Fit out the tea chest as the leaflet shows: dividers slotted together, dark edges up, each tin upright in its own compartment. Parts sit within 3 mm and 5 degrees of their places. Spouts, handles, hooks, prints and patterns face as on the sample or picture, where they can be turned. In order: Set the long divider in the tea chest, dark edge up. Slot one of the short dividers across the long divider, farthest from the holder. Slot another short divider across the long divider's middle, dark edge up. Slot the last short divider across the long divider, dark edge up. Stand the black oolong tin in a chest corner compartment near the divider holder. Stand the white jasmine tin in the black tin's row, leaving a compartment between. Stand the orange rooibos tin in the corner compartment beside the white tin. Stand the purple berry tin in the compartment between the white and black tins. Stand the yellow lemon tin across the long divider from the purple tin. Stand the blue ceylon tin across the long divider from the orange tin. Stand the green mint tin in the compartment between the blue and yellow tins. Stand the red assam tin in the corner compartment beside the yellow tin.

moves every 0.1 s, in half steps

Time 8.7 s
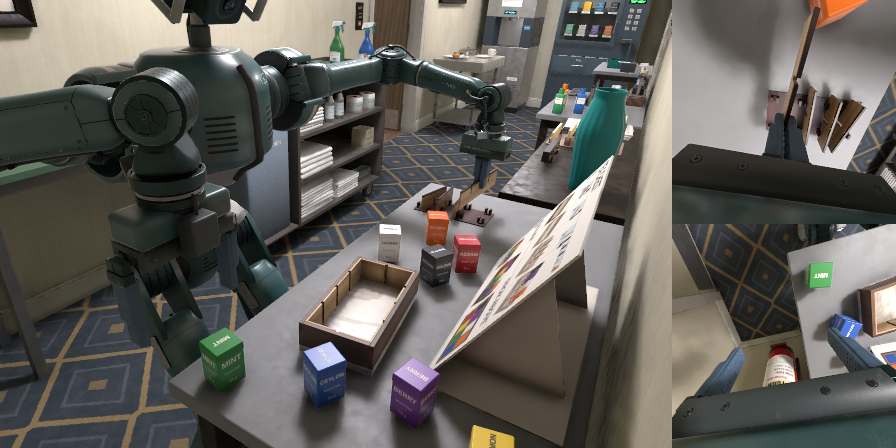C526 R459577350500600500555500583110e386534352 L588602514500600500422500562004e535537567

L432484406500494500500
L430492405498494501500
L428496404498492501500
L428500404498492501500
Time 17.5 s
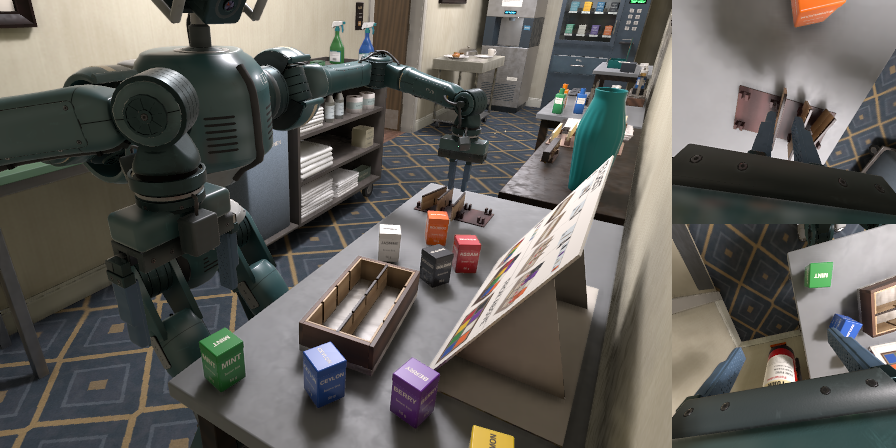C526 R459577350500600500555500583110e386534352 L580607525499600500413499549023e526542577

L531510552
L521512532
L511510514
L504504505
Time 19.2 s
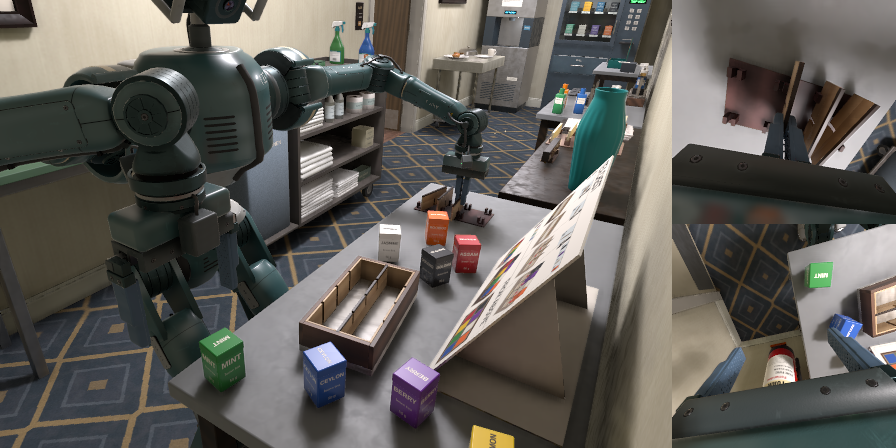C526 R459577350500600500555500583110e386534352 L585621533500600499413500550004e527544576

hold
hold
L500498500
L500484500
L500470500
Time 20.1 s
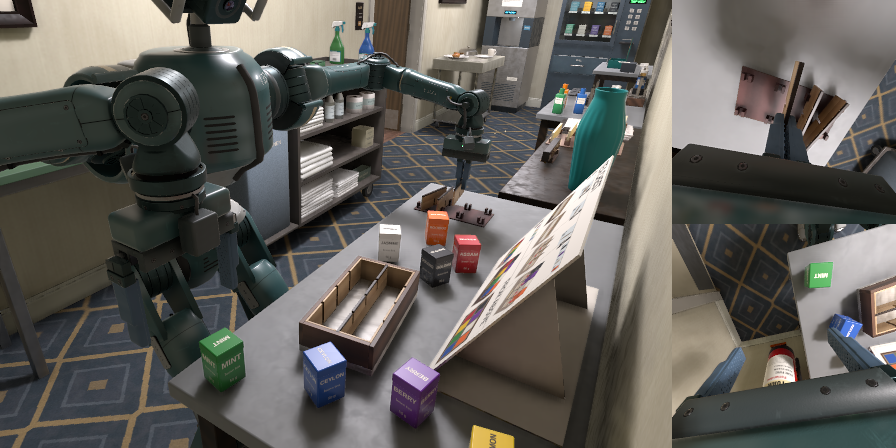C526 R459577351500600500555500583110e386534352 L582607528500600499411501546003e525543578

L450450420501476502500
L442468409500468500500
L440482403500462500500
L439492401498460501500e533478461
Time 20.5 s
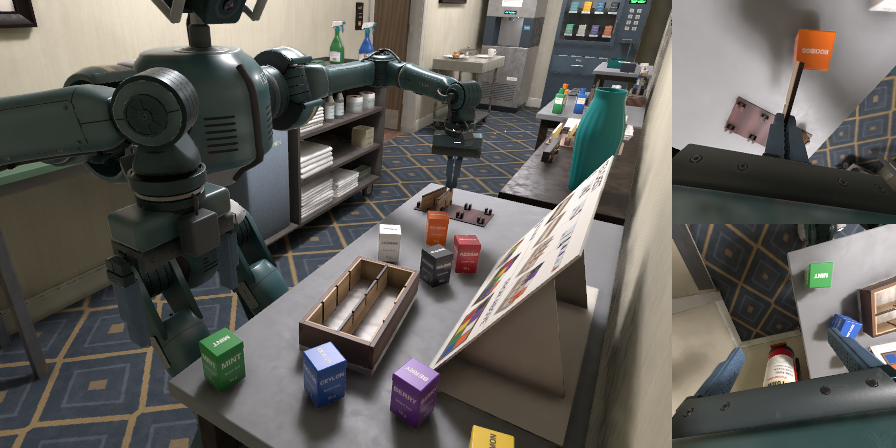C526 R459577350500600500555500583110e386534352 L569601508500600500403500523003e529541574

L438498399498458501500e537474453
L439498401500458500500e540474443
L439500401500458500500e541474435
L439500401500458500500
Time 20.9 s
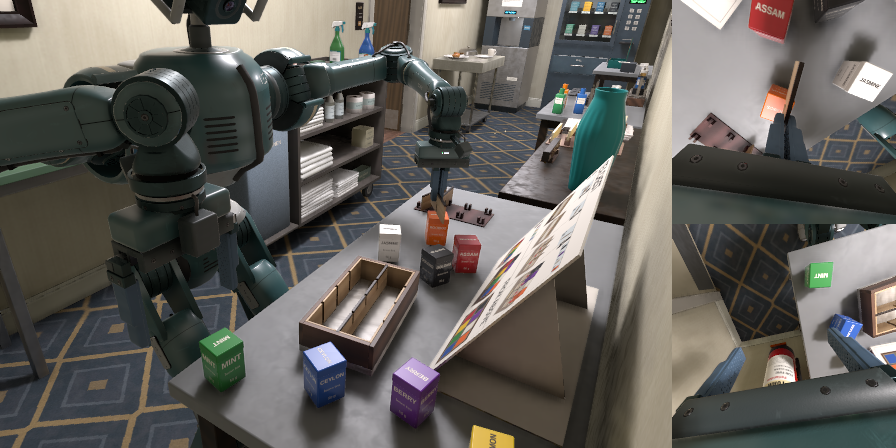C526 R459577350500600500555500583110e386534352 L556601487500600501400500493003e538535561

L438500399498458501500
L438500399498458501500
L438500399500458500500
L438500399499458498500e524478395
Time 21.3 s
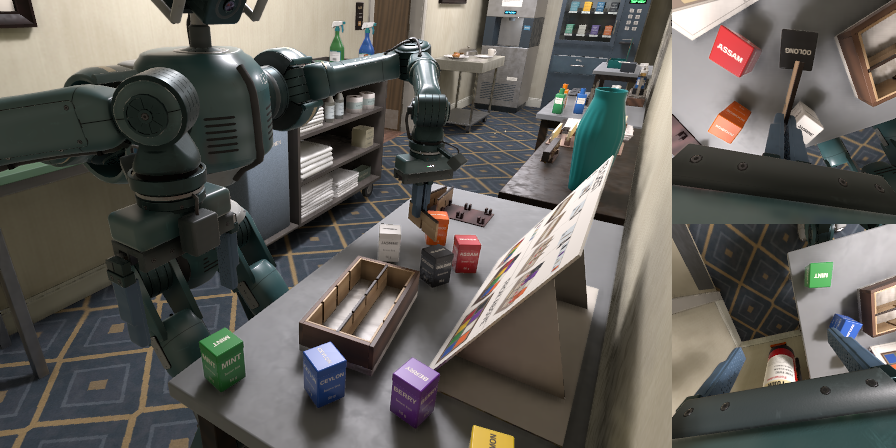C526 R459577350500600500555500583110e386534352 L542601465500600501407500463003e546531541

L439500401497458500500e515478396
L439498401498458501500
L439500401500458500500
L438500399500458500500
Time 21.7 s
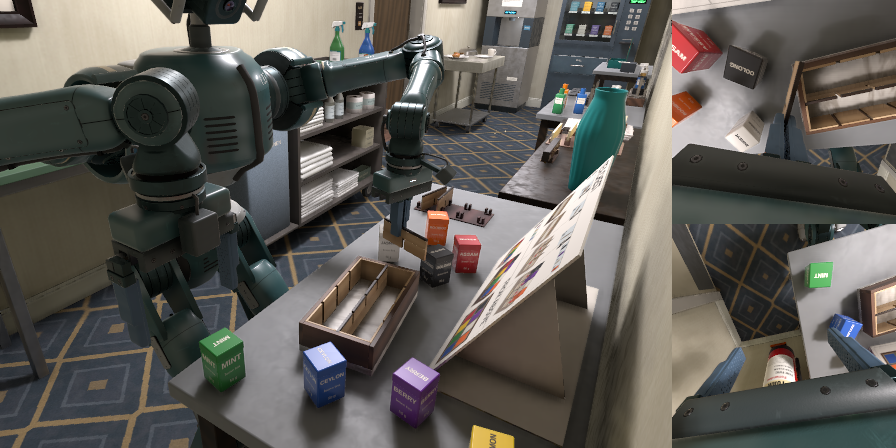C526 R459577350500600500555500583110e386534352 L528601444500600501423501436003e548527517

L438500399498458501500
L437500402497458500500
L438502404499460498500e465492396
L440502403500464500500
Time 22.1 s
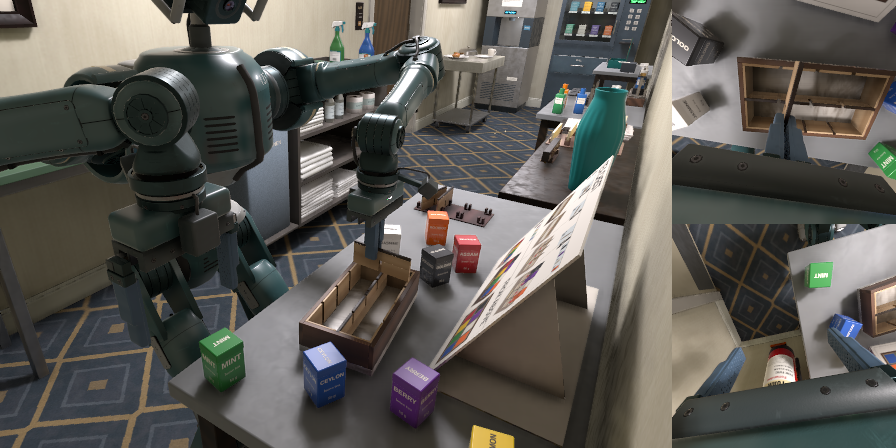C526 R459577350500600500555500583110e386534352 L515601422500600501446501416003e542527493

L444506407498474501500
L449510418498484501500
L461514437499490498500
L472516456499496498500
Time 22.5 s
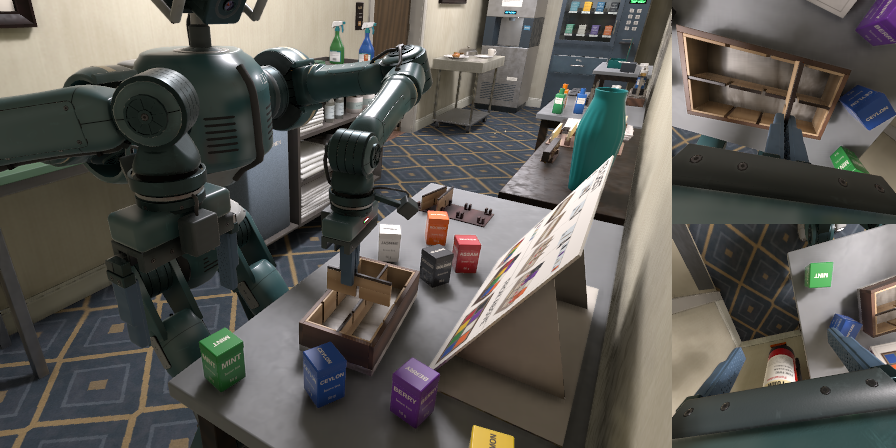C526 R459577350500600500555500583110e386534352 L504603406500600501456501410003e533529475

L484516475
L493514488
L499508496
hold
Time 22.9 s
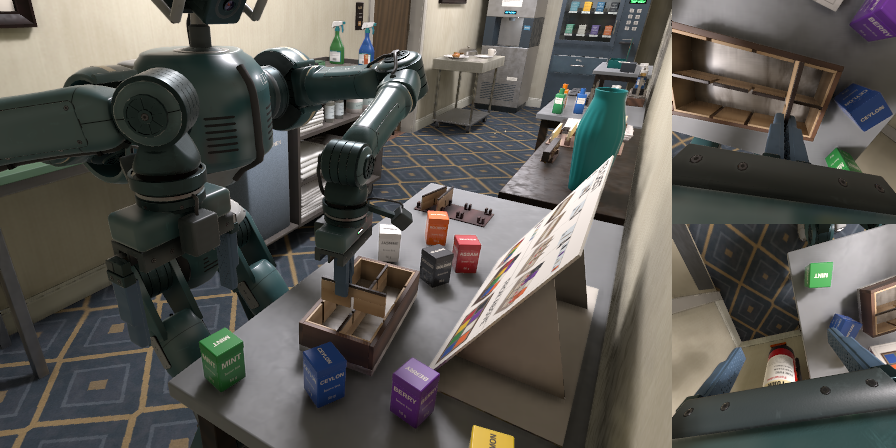C526 R459577350500600500555500583110e386534352 L503606404500600500456500410003e530532471

L500500500
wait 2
L500506500
L500510500500500503500
L500510500
L500508500500500500500
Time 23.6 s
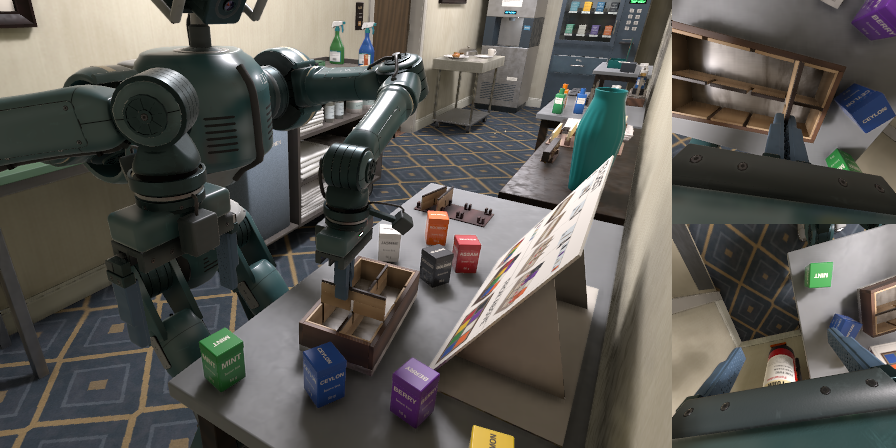C526 R459577350500600500555500583110e386534352 L503607404499600500456499410003e531533471

L500510500
L500512500
L500512500
L500512500
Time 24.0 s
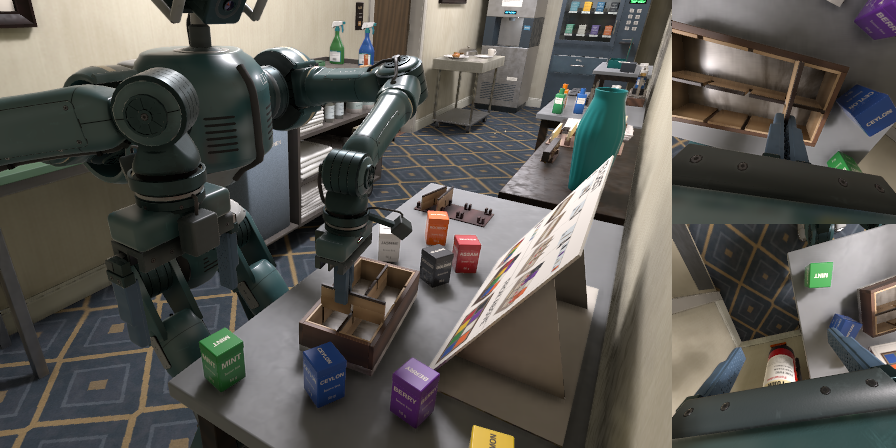C526 R459577350500600500555500583110e386534352 L503610404499600500456500410003e530534471

L500512500
L500514500
L500512500
L500512500
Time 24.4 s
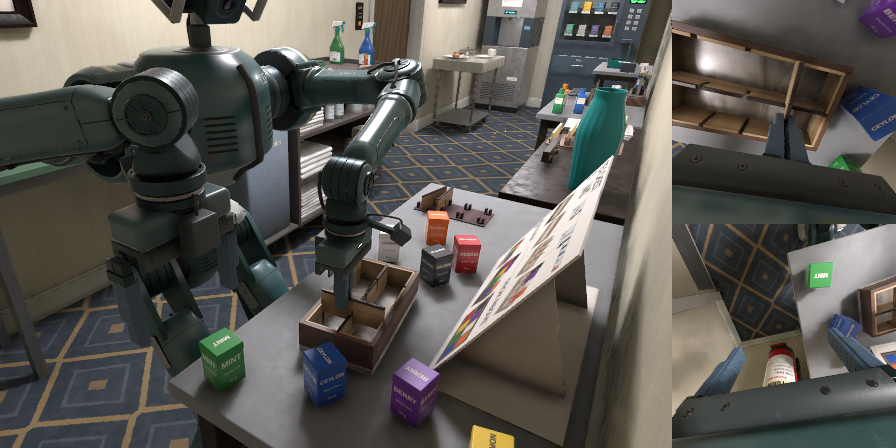C526 R459577350500600500555500583110e386534352 L503612404499600500456500410003e530535471

L500512500
L500512500
L500512500
L500512500
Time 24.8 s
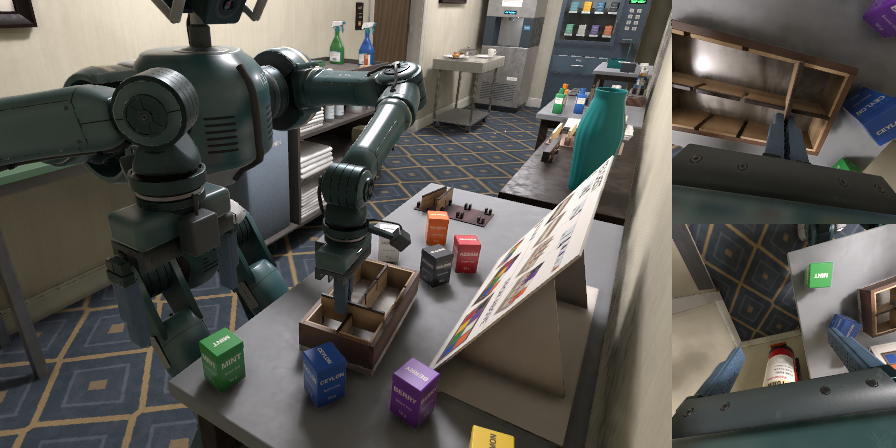C526 R459577350500600500555500583110e386534352 L503615404499600500456500410003e530537470

L500512500
L500514500
L500514500
L500512500
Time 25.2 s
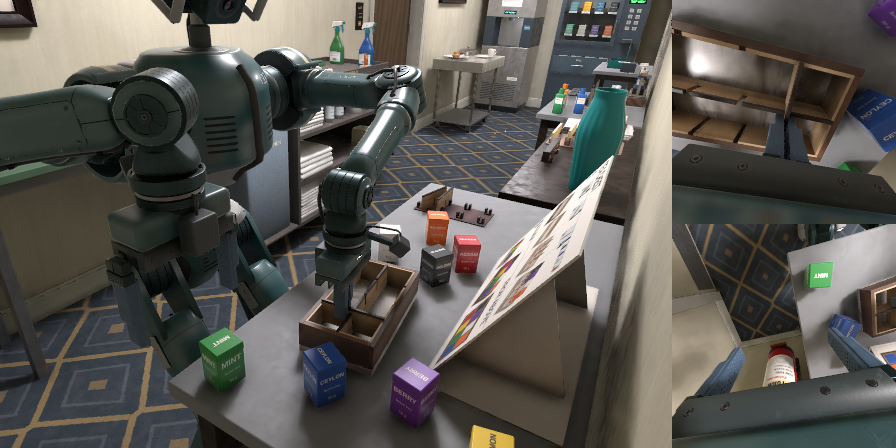C526 R459577350500600500555500583110e386534352 L503617404499600500456500410003e530538470

L500512500
L500512500
L500512500
L500514500
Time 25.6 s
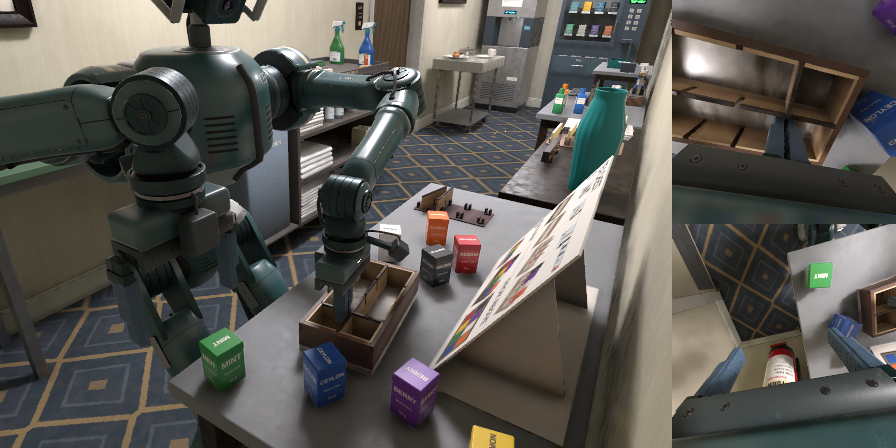C526 R459577351500600500555500583110e386534352 L503619404500600500456500410003e530539469

L500518500
L502502499500500500500
L500502500501500502500
hold
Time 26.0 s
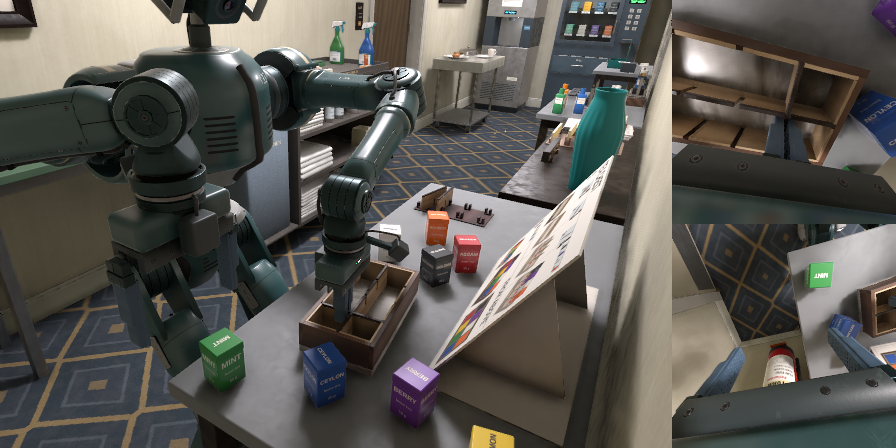C526 R459577350500600500555500583110e386534352 L503619404500600500456500410003e530539470

hold
hold
hold
L500500500500500500500
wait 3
L500500500500500500512
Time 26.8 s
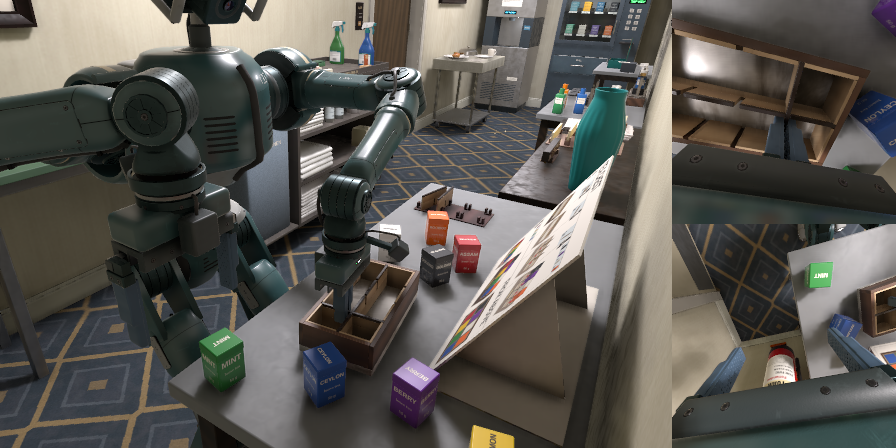C526 R459577350500600500555500583110e386534352 L503619404500600500456500410003e530539470

hold
hold
hold
hold
L500486500501500502500
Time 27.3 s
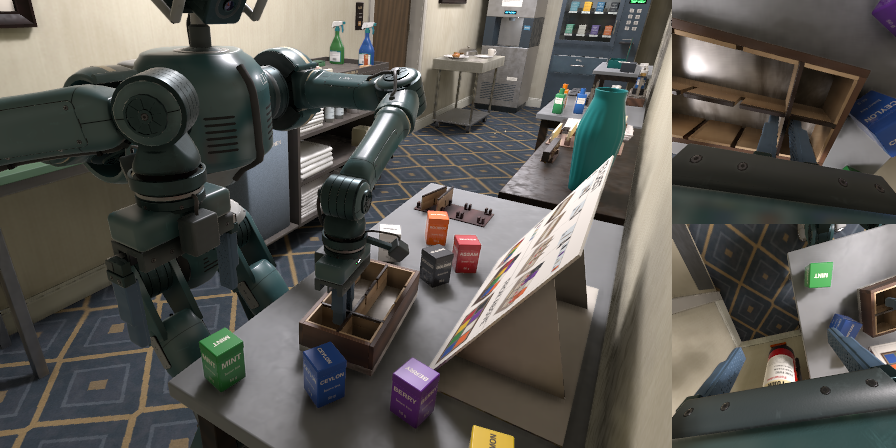C526 R459577350500600500555500583110e386534352 L503619404500600500456500410015e530539470

L501470502
L504458509
L511454522
L528462551500492500500
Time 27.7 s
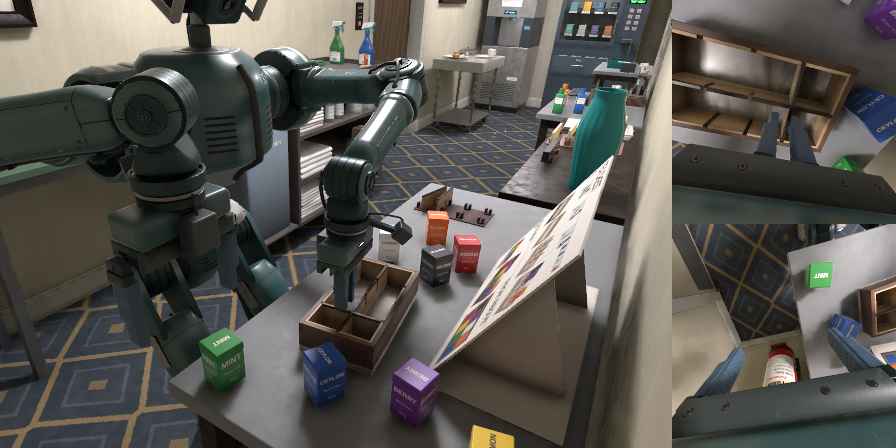C526 R459577350500600500555500583110e386534352 L504611406500600500456500410015e532534473

L545474584500484500507
L555484601500474500500
L557490607501466502500
L558496609501460502500
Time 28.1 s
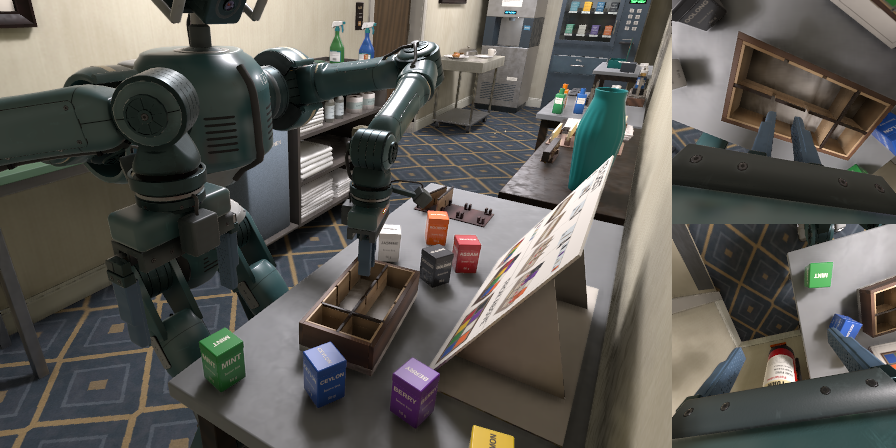C526 R459577350500600500555500583110e386534352 L515606426499600500473499404022e542528493

L560500610501458502500
L560500610503458500500e520488614
L560500610502460499500e510490617
L557500610502460499500e502496620
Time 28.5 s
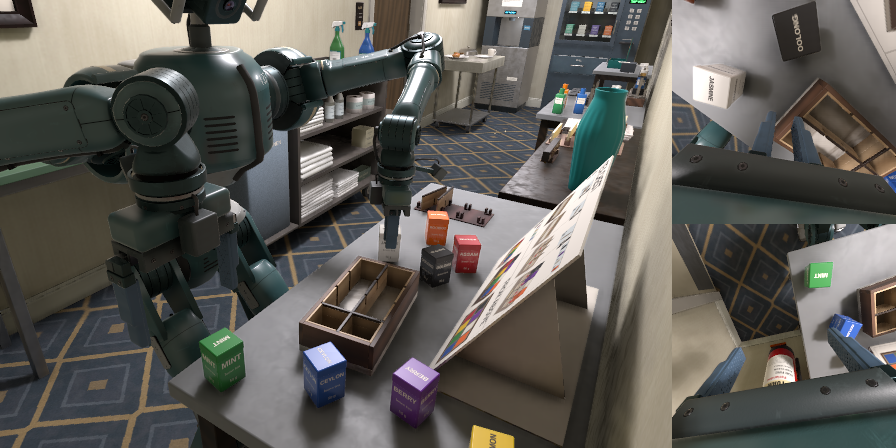C526 R459577350500600500555500583110e386534352 L528606449499600500504500400022e547526518

L557502610503458500500e494502622
L558500609503458500500
L558500609501460502500
L558500609500460500500
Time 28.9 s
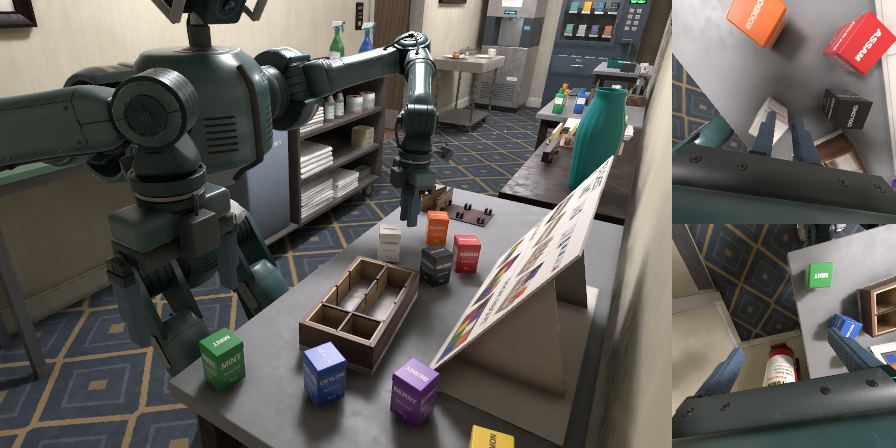C526 R459577350500600500555500583110e386534352 L540606473499600500534500406022e544528545

L558500609502458499500
L558500609503458500500
L561500609503460500500
L558502609502460499500
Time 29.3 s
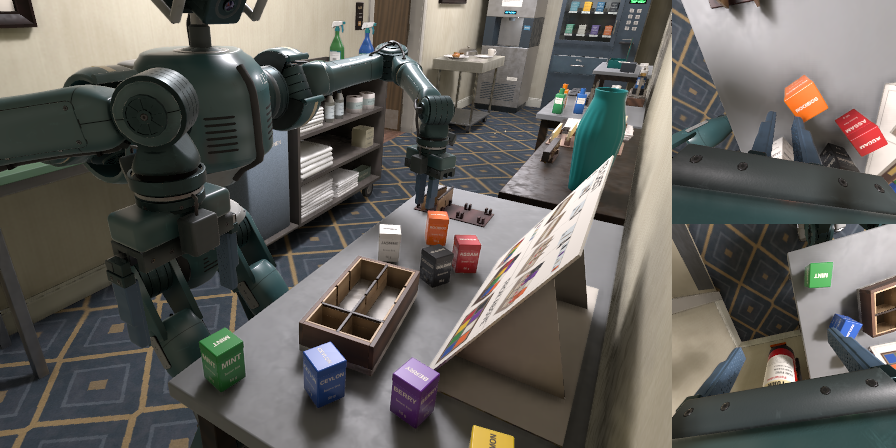C526 R459577350500600500555500583110e386534352 L553606496499600500561501421022e534536568

L558500609502460499500
L558500609502462499500
L557502607502468499500
L550506595503478500500
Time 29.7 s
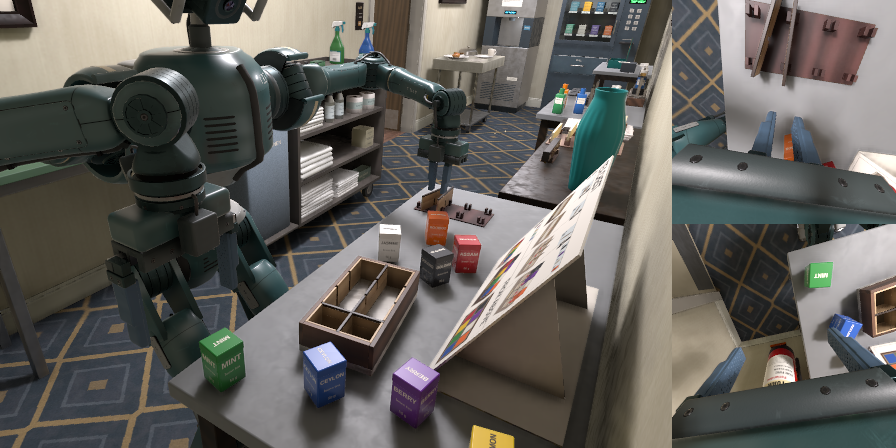C526 R459577350500600500555500583110e386534352 L566606520499600499581500441022e522544581

L542508581501488502500
L532510556
L521512534
L510510517
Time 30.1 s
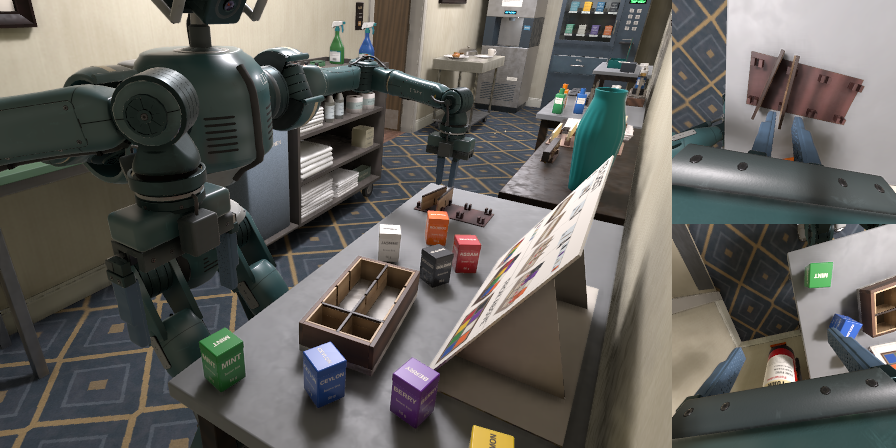C526 R459577350500600500555500583110e386534352 L573608533498600500584501445022e518546584

L504504505502500499500
hold
hold
L500518500
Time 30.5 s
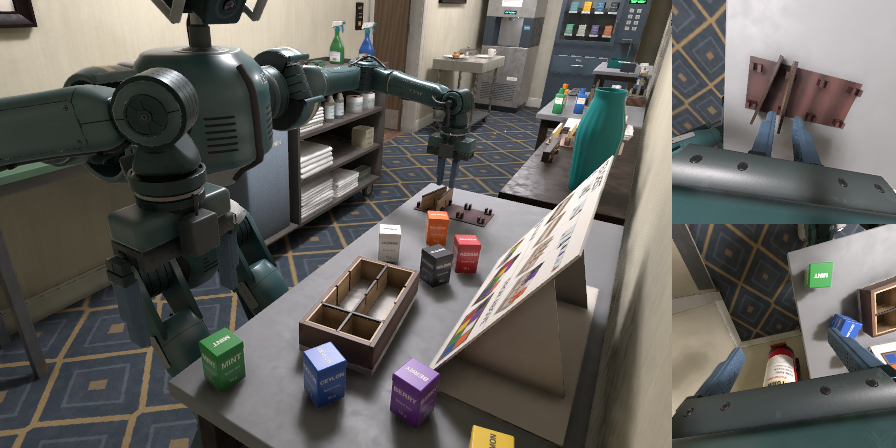C526 R459577350500600500555500583110e386534352 L574609534499600500584501445022e518546584

L500534500499500498500
L498542501
L498538501
L500532500
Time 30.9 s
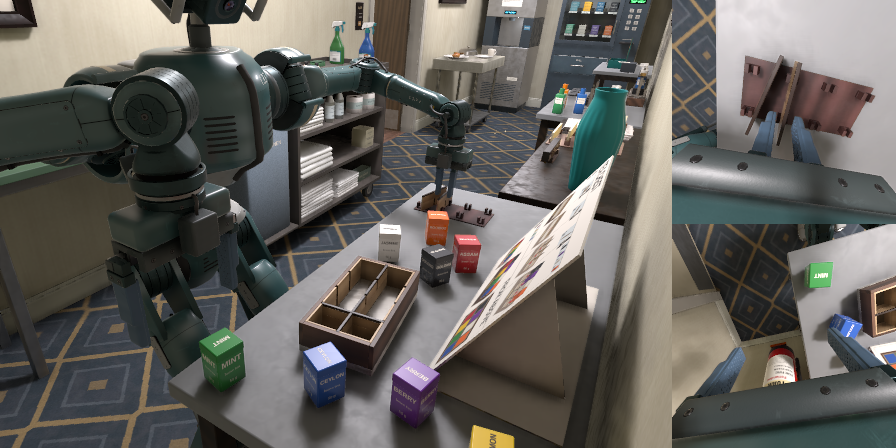C526 R459577350500600500555500583110e386534352 L573617534500600500584500445022e519547583

L500522500500500500478
L500512500
hold
hold
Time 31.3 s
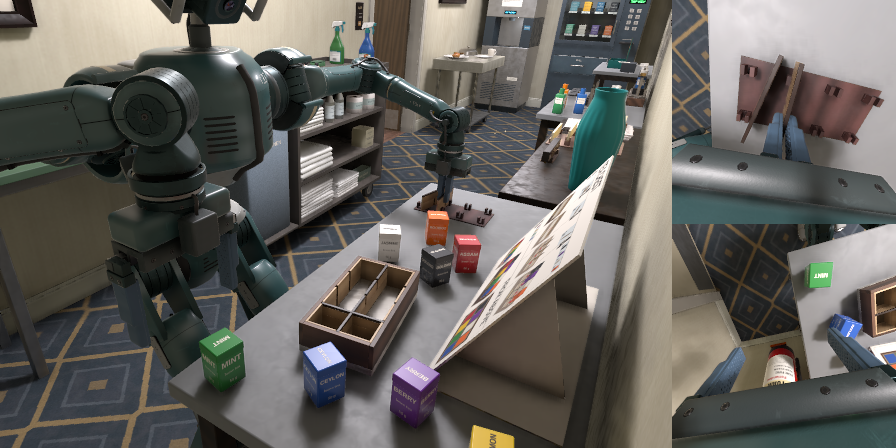C526 R459577350500600500555500583110e386534352 L573620534499600500584500445004e519546583

hold
hold
L500496500
L500484500
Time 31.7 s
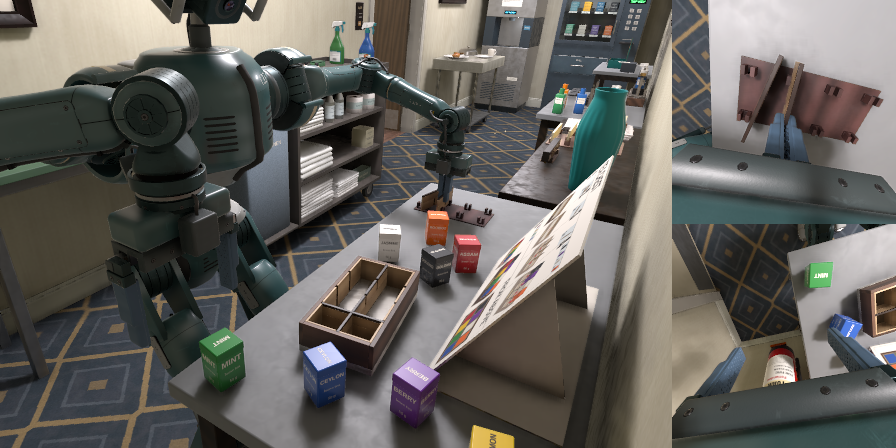C526 R459577350500600500555500583110e386534352 L573619534499600500584500445003e519547583

L499468498
L499454496
L493446488500502500500
L477442460500510500500
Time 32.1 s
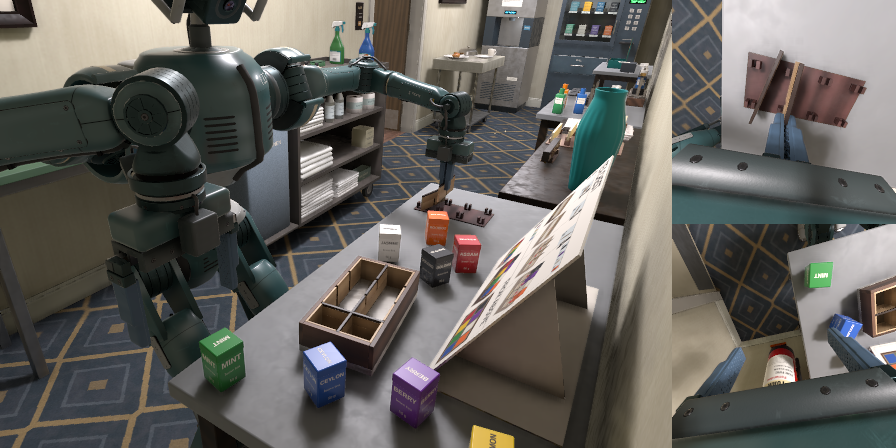C526 R459577350500600500555500583110e386534352 L572609532500600499583500444003e518547584

L463442430500520500500
L452456409500530500500
L446474398500538500500
L443488393501542502500
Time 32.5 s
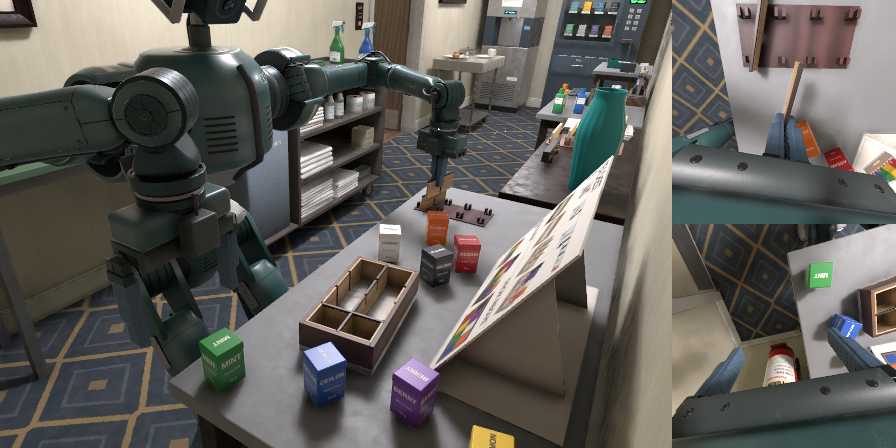C526 R459577350500600500555500583110e386534352 L561601512500600500567500426003e524543579

L443494393498542501500e551462445
L442498391498542501500e554462435
L443498393498542501500e554464425
L443502393498544501500
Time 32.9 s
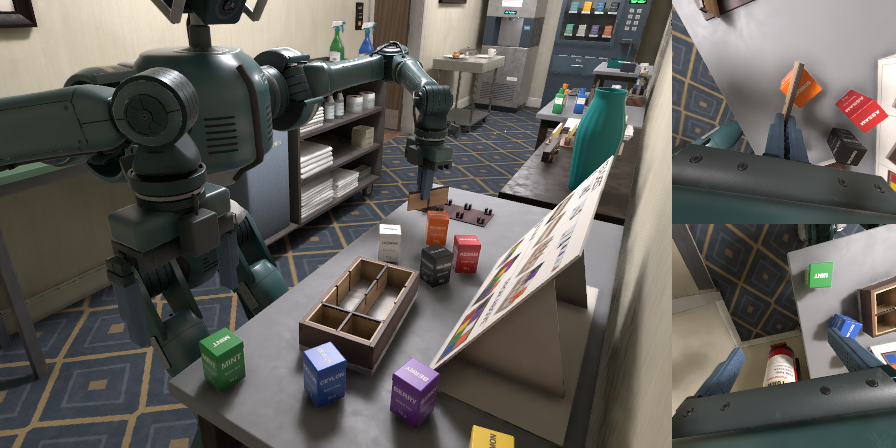C526 R459577350500600500555500583110e386534352 L549600488499600500540500409003e536535564

L444500395500544500500
L443500393500544500500
L442500391498542501500
L442500391498542501500
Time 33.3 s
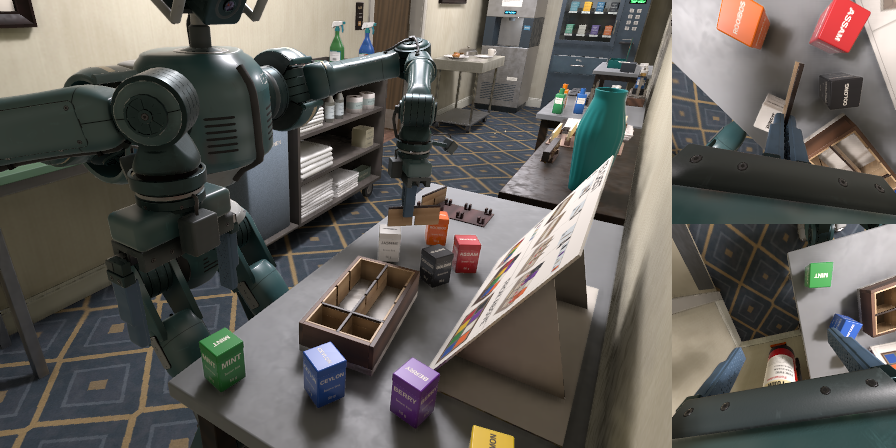C526 R459577350500600500555500583110e386534352 L536601465499600501509501400003e546530541

L443500390497544500500e518484380
L443500393497544500500e506486378
L443498393500542500500
L443502393500542500500
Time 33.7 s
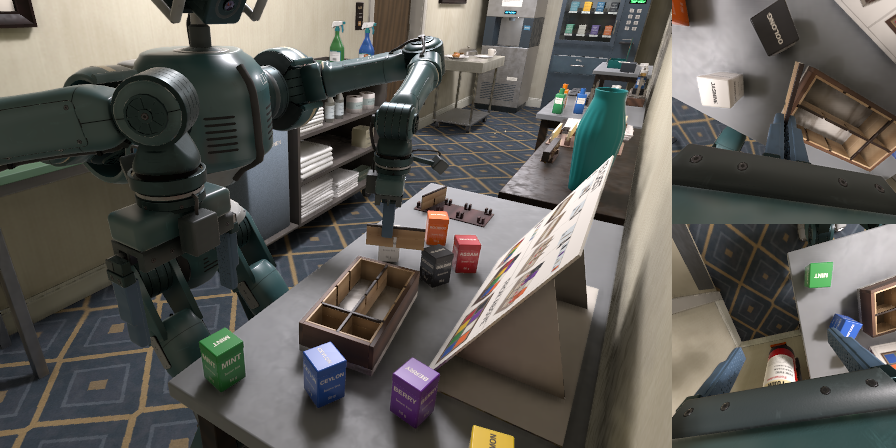C526 R459577350500600500555500583110e386534352 L523601442499600501476501403003e548528514

L444504395498540501500
L449506401497530500500
L454510412497520500500
L464514432498512501500
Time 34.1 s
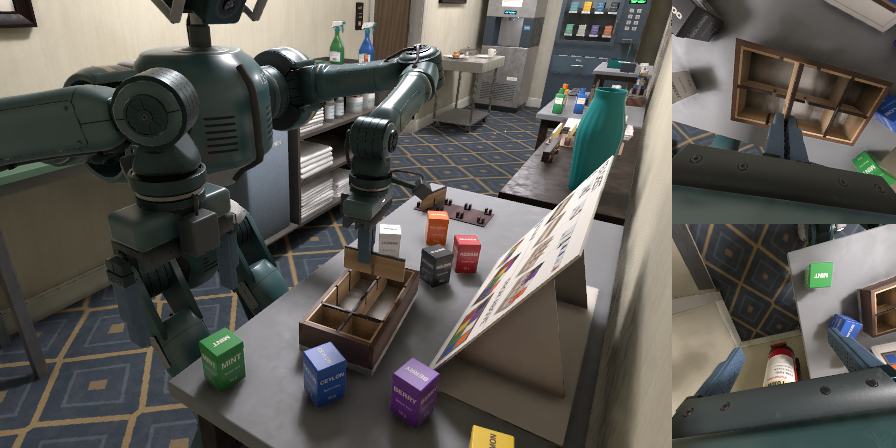C526 R459577350500600500555500583110e386534352 L512602422499600500456500410003e542531491

L475516454500504500500
L487516472
L494514485
L498508494
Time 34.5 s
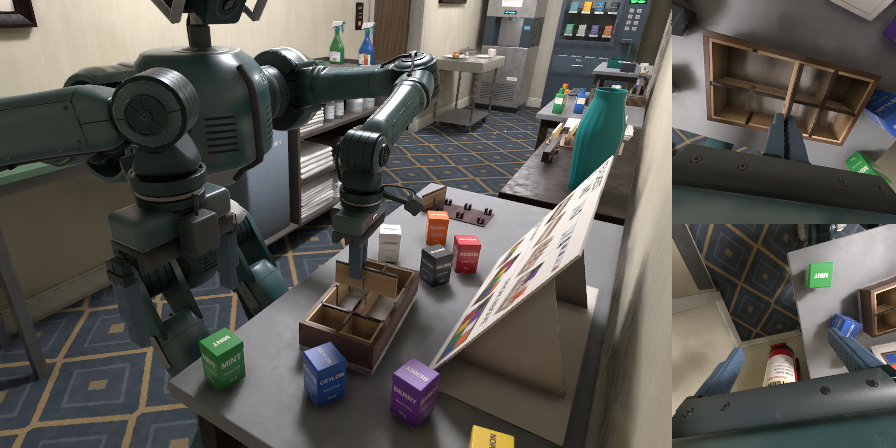C526 R459577350500600500555500583110e386534352 L509606416499600500456500410003e539533483

hold
hold
L501502502
L502506499
L502510499
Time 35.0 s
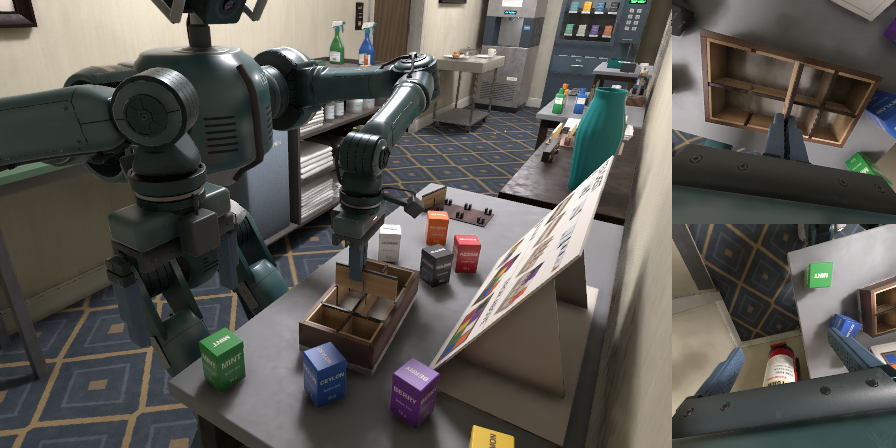C526 R459577350500600500555500583110e386534352 L509607416499600500456500410003e539534483

L500510500499500498500
L500510500
L500510500
L500510500
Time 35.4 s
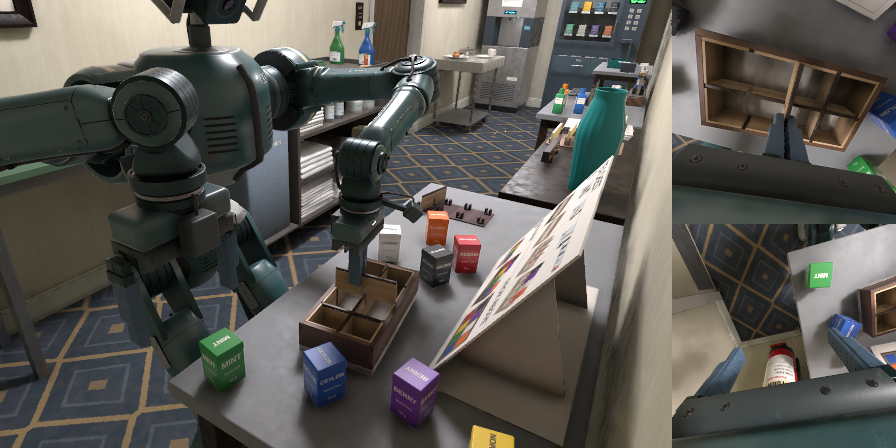C526 R459577350500600500555500583110e386534352 L509609416500600500456500410003e539535483

L500510500
L501512502
L501514502
L500514500
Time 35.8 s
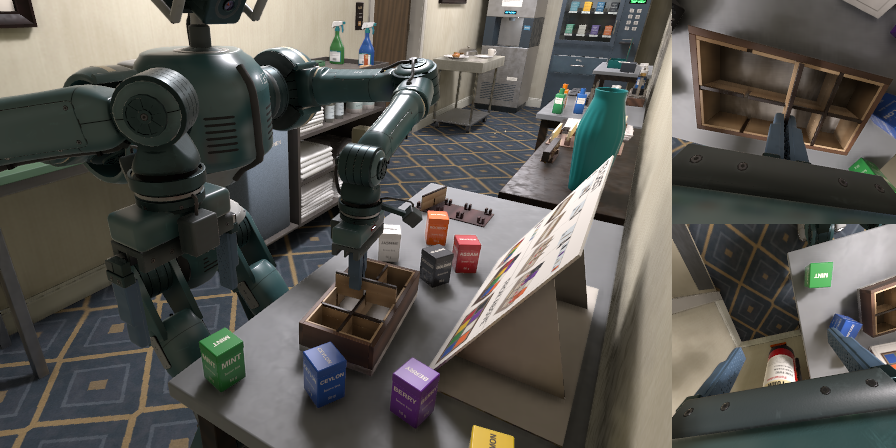C526 R459577350500600500555500583110e386534352 L509611416500600499456499410003e539536483

L500514500
L501512502
L501512502
L501512502
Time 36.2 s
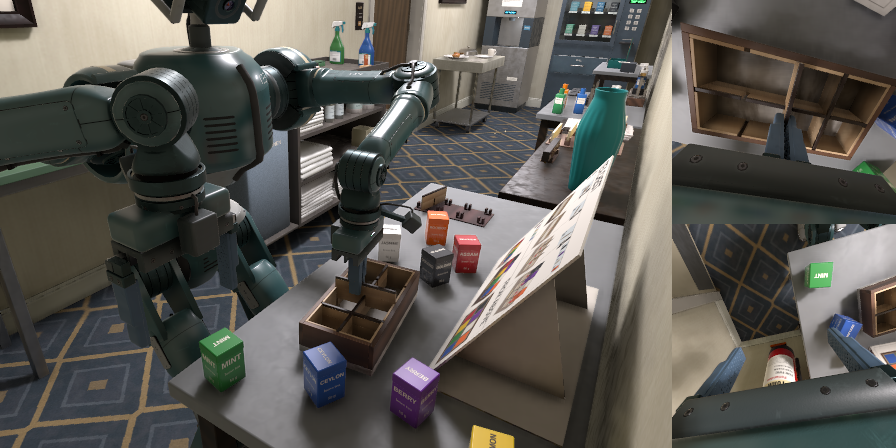C526 R459577350500600500555500583110e386534352 L509614416500600499456499410003e539537482

L500514500
L500514500
L500512500
L500512500
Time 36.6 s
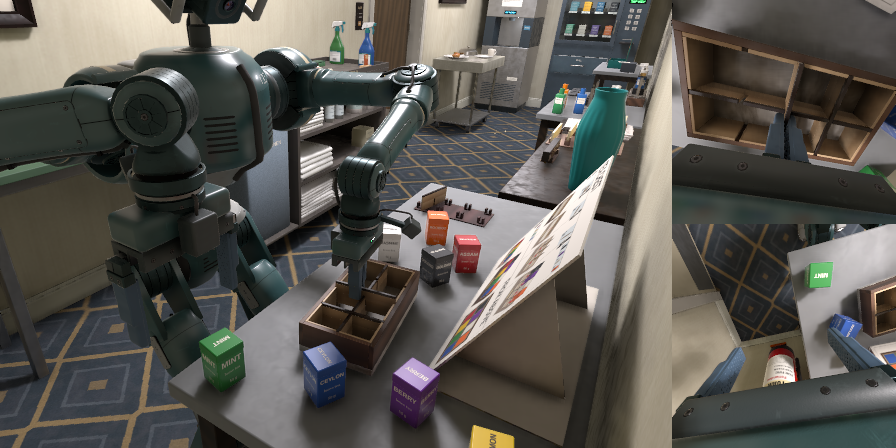C526 R459577350500600500555500583110e386534352 L509616416500600500456500410003e539539482

L500514500
L500514500
L500512500
L500512500
